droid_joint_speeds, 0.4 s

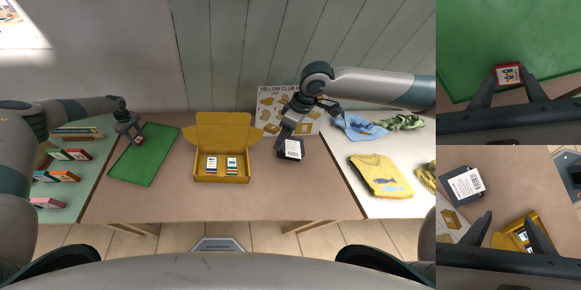R joints 90 52 -93 122 89 -88 22, 509 -254 1071, 0 0 -100, -75 67 0, 72. L joints 80 42 -115 57 101 -60 81, 696 467 845, 0 0 -100, -92 39 0, 53. Torso joints 829. Base. Head 0 53. Camera 131 0 1546, 60 0 -80, 0 -100 0

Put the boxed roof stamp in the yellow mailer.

[0.00, 0.00, 0.00, 0.01, -0.01, 0.00, 0.00, 0.44, 0.38, 0.28, -0.13, 0.72, -0.17, -0.11, -0.02, 0.66, 0.003, 0.000, 0.000, 0.000, 0.00, 0.00]
